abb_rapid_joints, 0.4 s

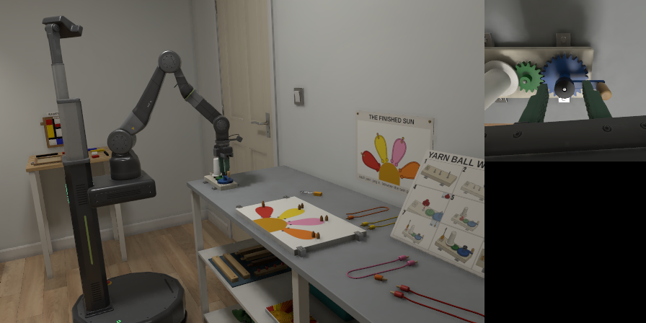R joints 20 43 93 0 44 155, 481 -226 81, 0 0 -100, 7 -100 0, 45. Torso joints 472. Base. Camera -229 -1999 551, 40 89 -22, 90 -42 -6
MoveAbsJ [20.5,43.3,92.8,0.2,43.9,155.5], vmax, fine, tool0;
g_MoveTo 44.8;
Set_torso [472.3];
Set_base [0.0,0.0,0.0];

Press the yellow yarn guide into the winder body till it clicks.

MoveAbsJ [21.3,41.5,89.2,-4.9,44.9,143.3], vmax, fine, tool0;
g_MoveTo 69.8;
Set_base [0.1,0.0,0.0];
